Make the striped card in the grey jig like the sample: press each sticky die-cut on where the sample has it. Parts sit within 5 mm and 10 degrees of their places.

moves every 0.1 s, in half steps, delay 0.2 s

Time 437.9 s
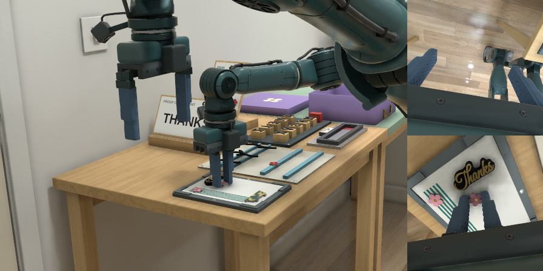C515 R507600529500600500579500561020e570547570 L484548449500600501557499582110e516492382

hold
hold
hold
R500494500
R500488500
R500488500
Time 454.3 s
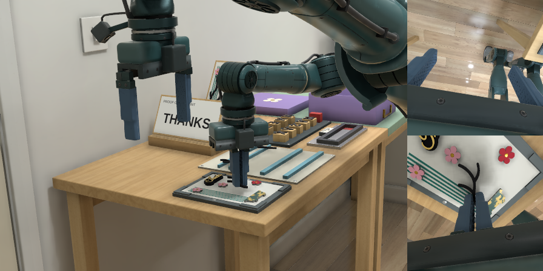C515 R516597515500600500595500530004e570551567 L484548449500600501557499582110e516492382

R500510500
R500504500501500498510
R500502500501500498506
hold
hold
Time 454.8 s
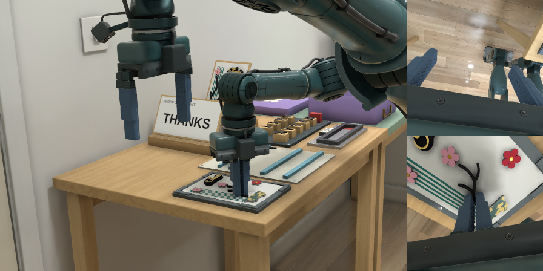C515 R516600515500600500595500531014e570552567 L484548449500600501557499582110e516492382

R500500500
R500494500
R500488500
R500488500
hold
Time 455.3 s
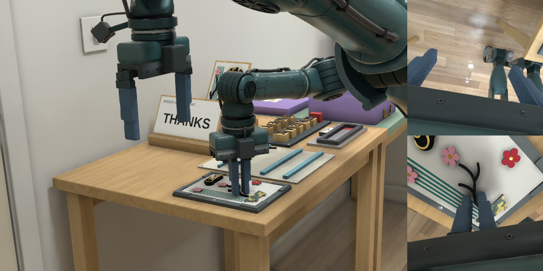C515 R516599515500600500595500531010e570552567 L484548449500600501557499582110e516492382

hold
R500500500500500500489
hold
hold
hold
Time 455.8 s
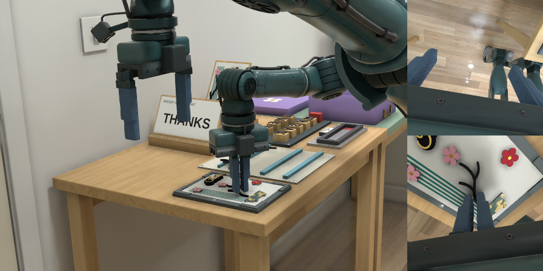C515 R516598515500600500595500531000e570551567 L484548449500600501557499582110e516492382

hold
R500504500
R500508500
R500510500e499498502
R500508500
R500508500
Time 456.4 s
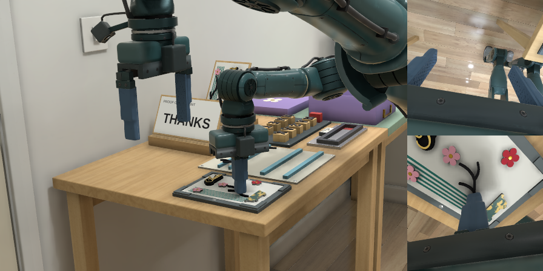C515 R516599515500600500595500531000e570551567 L484548449500600501557499582110e516492382

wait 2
R500496500
R499484502
R501470512499498502500
R506466527499496502526
R512470556500492500500
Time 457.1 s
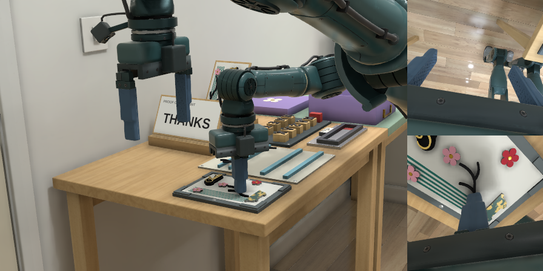C515 R516597515500600500595500531000e570550568 L484548449500600501557499582110e516492382

R518472582501490498500
R521478597500490500500
R523482602500490500500
R524486605501490498500e555478559
R522488604501490498500
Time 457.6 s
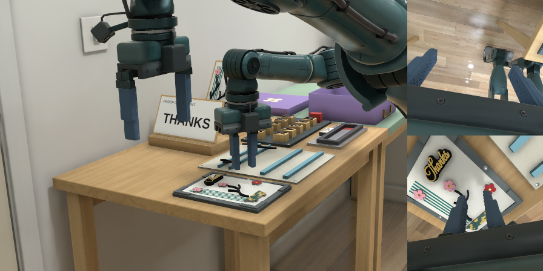C515 R520589535499600500592501539026e581546583 L484548449500600501557499582110e516492382

R523492602500490500500
R524496605500490500500
R525502603500490500500
R524504605500490500500
R522504604501490498500
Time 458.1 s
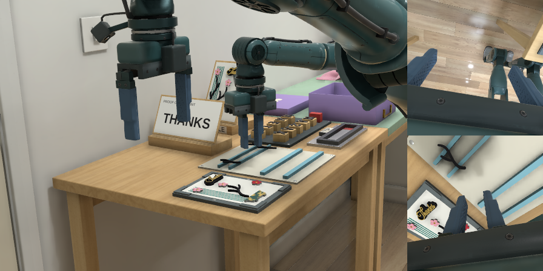C515 R526587563500600500588500548026e596542595 L484548449500600501557499582110e516492382

R523504602501490498500
R521506595500490500500
R519508581500490500500e533488515
R514506557502492501500
R507504534502496501500
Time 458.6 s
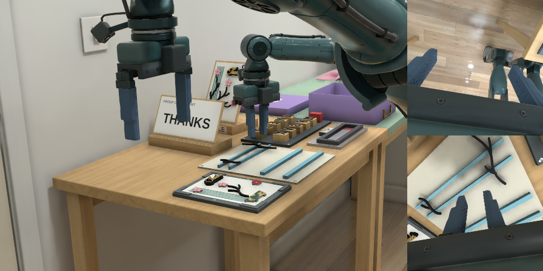C515 R532589589500600499583500556026e607540600 L484548449500600501557499582110e516492382

R503502517
hold
hold
hold
R498516499
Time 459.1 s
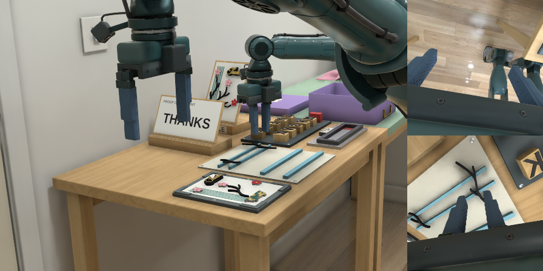C515 R534589596500600500581500558026e609539601 L484548449500600501557499582110e516492382

R498530499
R498536499
R500534500
R500528500
R500520500
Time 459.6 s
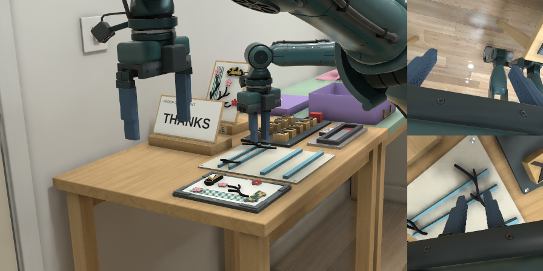C515 R533596596500600500581500558026e609542600 L484548449500600501557499582110e516492382

R500512500
hold
hold
R500500500500500500474
hold
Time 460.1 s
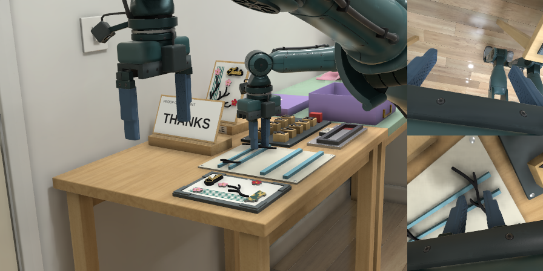C515 R533599596500600500581500558026e609543600 L484548449500600501557499582110e516492382

hold
hold
R500498500
R500488500
R499476497
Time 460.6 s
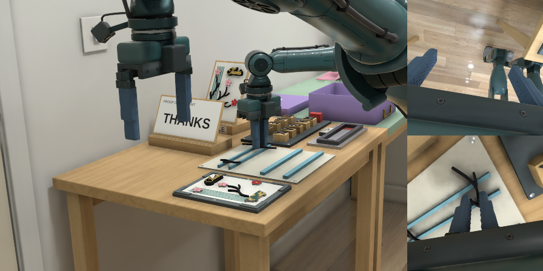C515 R533599596500600500581500558014e609543600 L484548449500600501557499582110e516492382

R495472487
R491476470
R482480442
R471482417e460496487
R468484400
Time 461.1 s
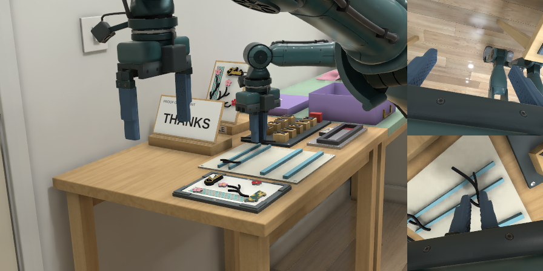C515 R531593589500600500581500558014e606542599 L484548450500600501557499582110e516492382

R466488393
R467494391
R466498393
R466502393
R466504393e438506453
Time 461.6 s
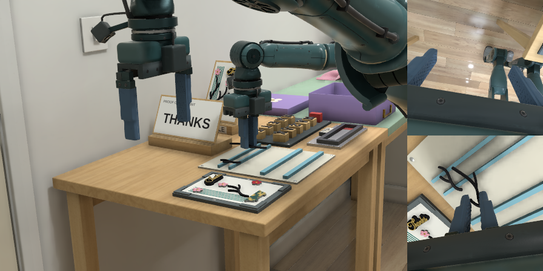C515 R523590561500600500581500558014e591543592 L484548449500600501557499582110e516492382

R466506393e436502448
R465508395
R464510392
R467510396
R471512402
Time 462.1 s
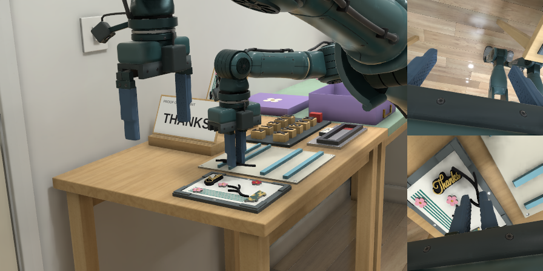C515 R514592532500600500581500558014e574545576 L484548449500600501557499582110e516492382

R474512416
R481510444
R489506467
R496504485
hold
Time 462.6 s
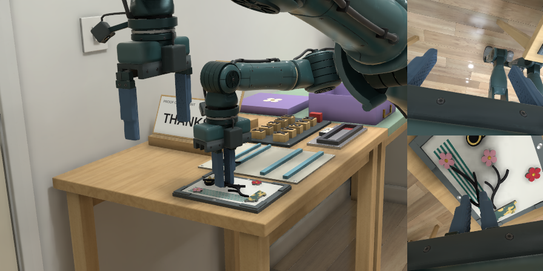C515 R508595513500600500581500558014e565547562 L484548449500600501557499582110e516492382

hold
hold
hold
R500512500
R500524500
R502526501500498500500
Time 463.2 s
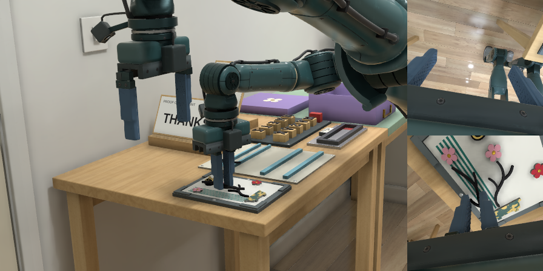C515 R508596513500600500581500558014e565547561 L484548449500600501557499582110e516492382

R500520500
R500512500
R500504500500500500510
R500502500500500500506
R500500500
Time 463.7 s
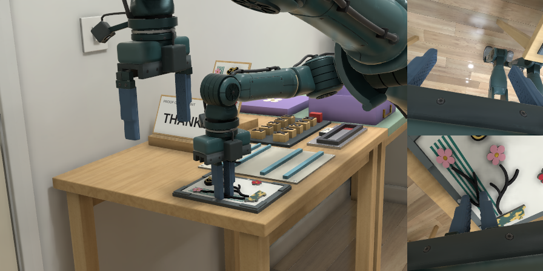C515 R508600513500600500581500559020e566549561 L484548449500600501557499582110e516492382

R500494500e497490503
R500488500
R500488500
hold
hold
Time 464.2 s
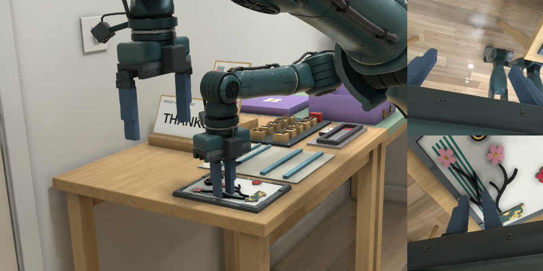C515 R508598513500600500581500559020e565548561 L484548449500600501557499582110e516492382

R500500500500500500480
hold
hold
hold
hold
hold
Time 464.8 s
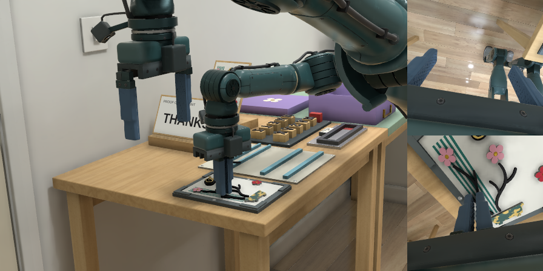C515 R508598512500600500581500559000e565548561 L484548449500600501557499582110e516492382

hold
R500504500
R500508500
R500510500
R500510500
hold
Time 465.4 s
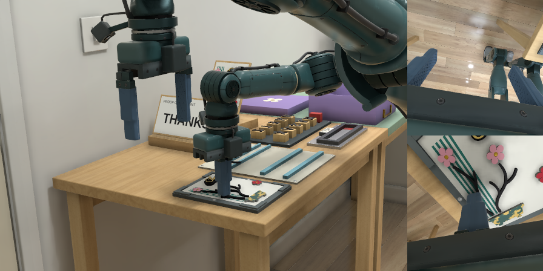C515 R508599513500600500581500559000e565548561 L484548449500600501557499582110e516492382

hold
R500496500
R499482502
R500468511
R501462527500496500527
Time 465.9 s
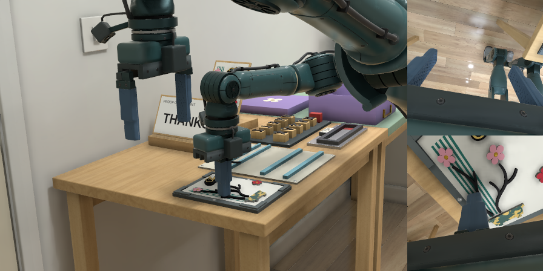C515 R508598513500600500581500559000e565548561 L484548449500600501557499582110e516492382

R503462554500494500500
R504468576500494500500
R503476591500492500500
R505482596500492500500
R506490599500492500500e534482552
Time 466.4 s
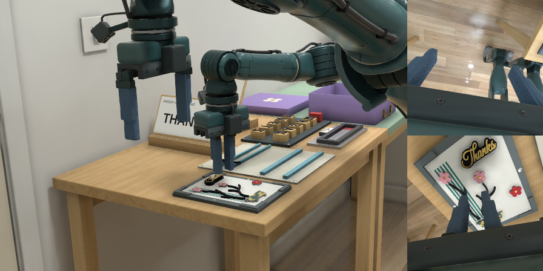C515 R508589528500600500578500563027e570543572 L484548449500600501557499582110e516492382

R505496598501492498500
R504500600501492498500
R505504598500492500500
R504506589500492500500
R504508574500492500500
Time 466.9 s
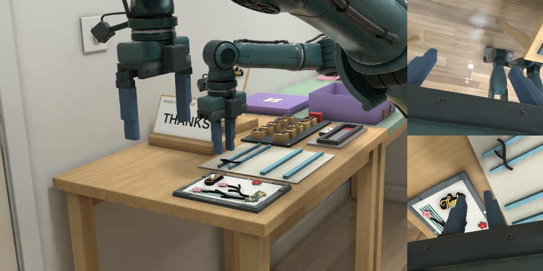C515 R510588555500600500573500569027e579540584 L484548449500600501557499582110e516492382

R503508554502494501500
R501508533502496501500
R501504513
R500502504
hold
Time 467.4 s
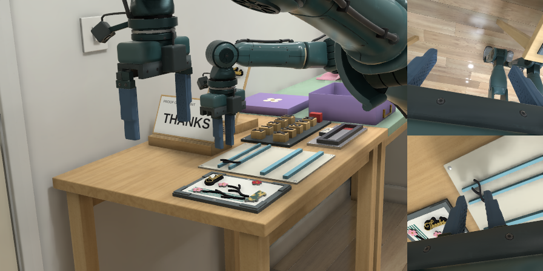C515 R510590568500600500569500572027e583540587 L484548449500600501557499582110e516492382

hold
R500514500
R499530502500502500500
R499536502
R499532502
R499528502
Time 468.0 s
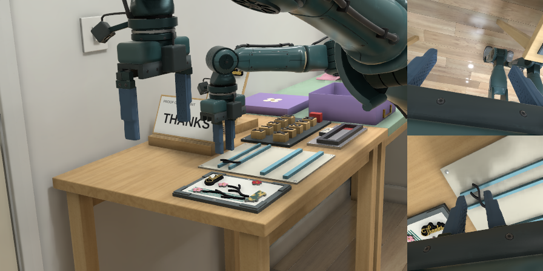C515 R510594568500600500570500572027e583542586 L484548449500600501557499582110e516492382

R500522500
R500512500
R500504500
hold
R500500500500502500473
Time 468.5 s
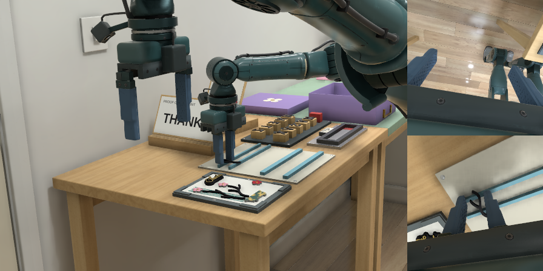C515 R510599568500600500570500572027e583544586 L484548449500600501557499582110e516492382

hold
R500500500500500500500
hold
R500498500
R500488500
R500478500
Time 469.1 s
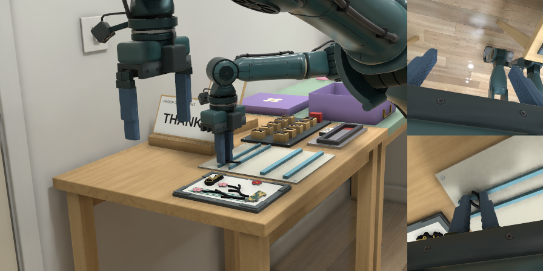C515 R510599568500600500570500571015e583544586 L484548449500600501557499582110e516492382

R501476494500508500500
R504478486500516500500e498486504
R507480475500526500500
R511482465500534500500
R512488457498538499500
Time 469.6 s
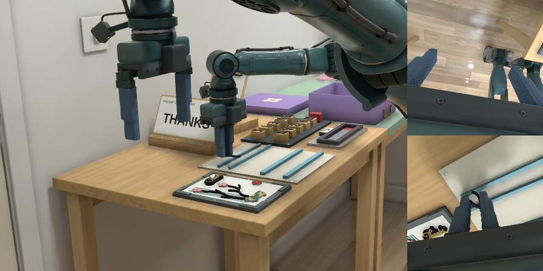C515 R510594566500600500576500565015e583542586 L484548449500600501557499582110e516492382

R513490456498536499500
R513492456500536500500
R513492456500538500500
R514496454500538500500
R514498454500538500500
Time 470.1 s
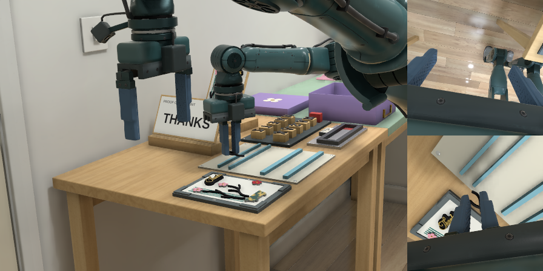C515 R514591555500600500593500536015e582544585 L484548449500600501557499582110e516492382

R513502456500536500500
R514504454500538500500
R514506454500538500500e492512488
R514506454500538500500
R513506456500536500500
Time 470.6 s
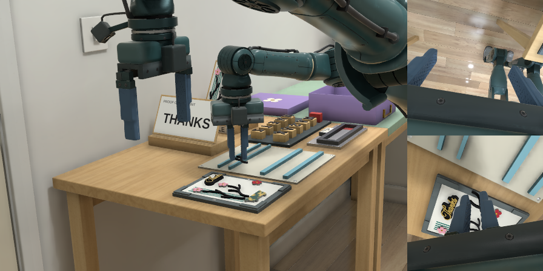C515 R518591542500600500600500501015e581548582 L484548449500600501557499582110e516492382

R514508454500536500500
R516510454500538500500
R515510456500538500500
R511510461500538500500
R509508465500536500500
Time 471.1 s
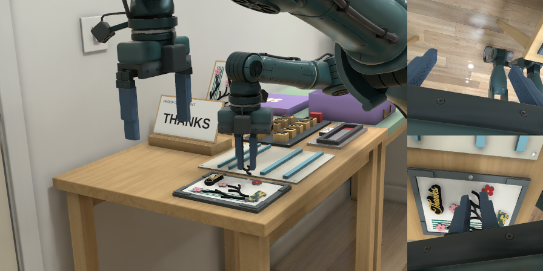C515 R522593530500600500594500467015e579553577 L484548449500600501557499582110e516492382

R509508475500526500500
R506506485500516500500
R503504493
hold
hold
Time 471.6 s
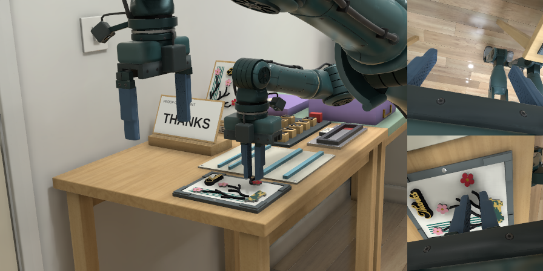C515 R524595523500600500583500445015e578557573 L484548449500600501557499582110e516492382

hold
R499512502500502500500
R501524503e507504503
R502526501
R500520500
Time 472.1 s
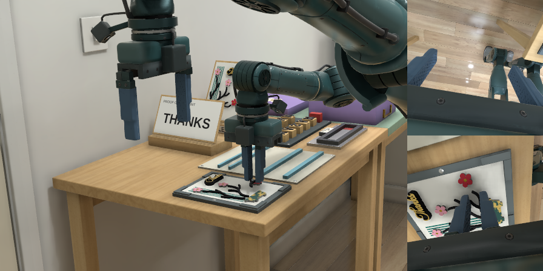C515 R524597523500600500583500444015e578558573 L484548449500600501557499582110e516492382

R500512500
R500504500500500500510
R500502500500500500506
hold
hold
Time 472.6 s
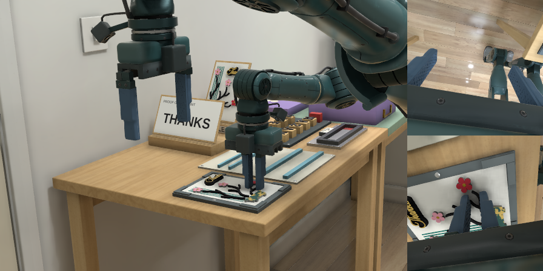C515 R524600524500600500583500444021e579558573 L484548449500600501557499582110e516492382

hold
R501494498
R501488498
R500488500
R500494500
hold
R500500500500500500479
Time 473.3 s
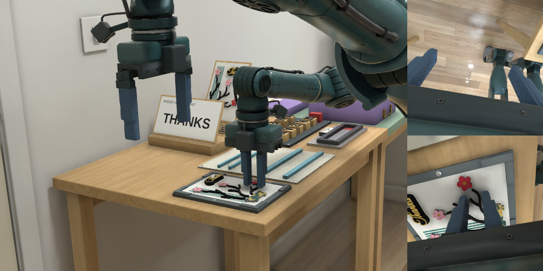C515 R524598523500600500583500444021e579558573 L484548449500600501557499582110e516492382

hold
hold
hold
hold
R500504500
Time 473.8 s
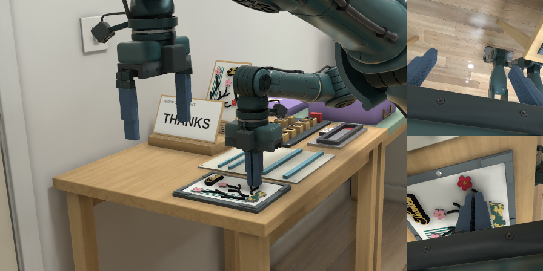C515 R524598523500600500583500444000e579558573 L484548449500600501557499582110e516492382

R500508500
R500510500
R500508500
R500510500
hold
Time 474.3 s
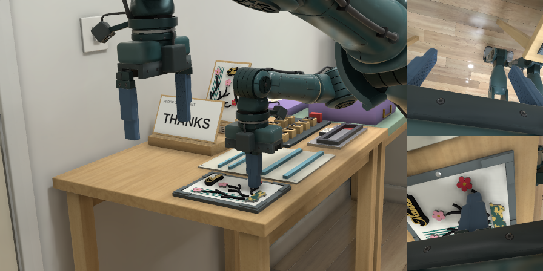C515 R524599523500600500583500444000e579558573 L484548449500600501557499582110e516492382

hold
R500496500
R502480501
R505444504
R512416512500500500540e492464518
R524412524500500500540e501466527
R537420536500500500540e516484529
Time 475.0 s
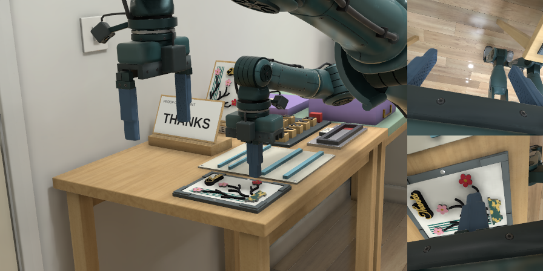C515 R525589525500600500583500444000e578554575 L484548449500600501557499582110e516492382

R544438544498500499540e527490534
R533462534498498499540
R512486516500498500540
R503498503501500498540
R500502500501500498540
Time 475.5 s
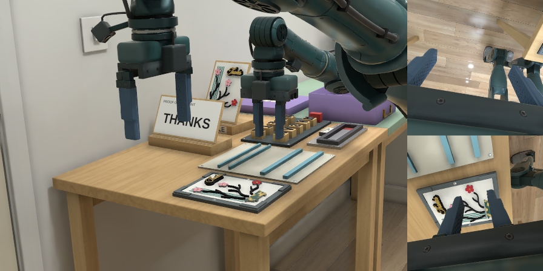C515 R533575533499600499584500445045e582551582 L484548450500600501557499582110e516492382

R500500500500500500540
R500500500500500500540
R500500500500500500538
hold
hold
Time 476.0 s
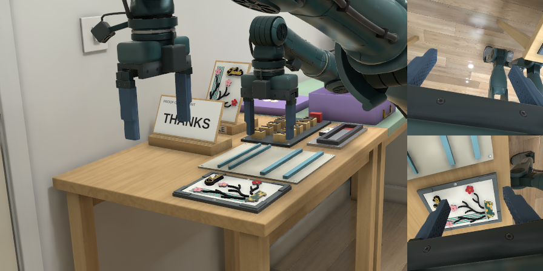C515 R533575533500600500584500445090e582551582 L484548449500600501557499582110e516492382

hold
hold
hold
hold
hold
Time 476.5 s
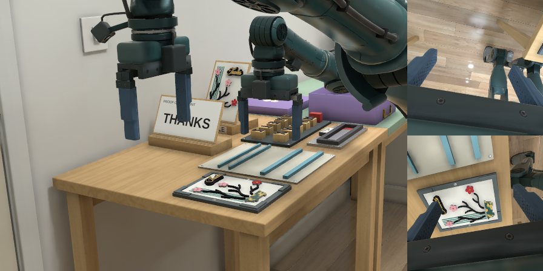C515 R533575533500600500584500445110e582551582 L484548449500600501557499582110e516492382

hold
hold
hold
hold
hold
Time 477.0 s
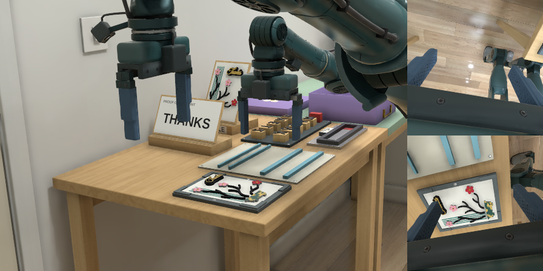C515 R533575533500600500584500445110e582551582 L484548449500600501557499582110e516492382

done
